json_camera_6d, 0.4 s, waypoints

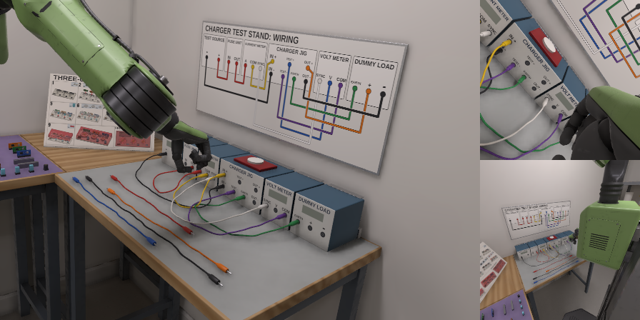R -110 32 1039, 19 97 13, 75 -23 62, 6, tips 18 32 106, 18 62 108, 7 43 74, -10 40 66. Base. Camera 536, 11 -95 -31
{"arm": {"position": [-0.110, 0.032, 1.039], "rotation": [-0.636, 0.019, 0.771, 0.748, -0.231, 0.622], "gripper": 0.006, "thumb": [0.018, 0.032, 0.106], "index": [0.018, 0.062, 0.108], "middle": [0.007, 0.043, 0.074], "ring": [-0.010, 0.040, 0.066]}, "base": [0.000, 0.000, 0.000]}

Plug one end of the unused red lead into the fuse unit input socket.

{"arm": {"position": [-0.120, 0.126, 1.069], "rotation": [-0.636, 0.018, 0.771, 0.748, -0.230, 0.622], "gripper": 0.006, "thumb": [0.018, 0.032, 0.106], "index": [0.018, 0.062, 0.108], "middle": [0.007, 0.043, 0.075], "ring": [-0.010, 0.040, 0.066]}, "base": [0.000, 0.000, 0.000]}
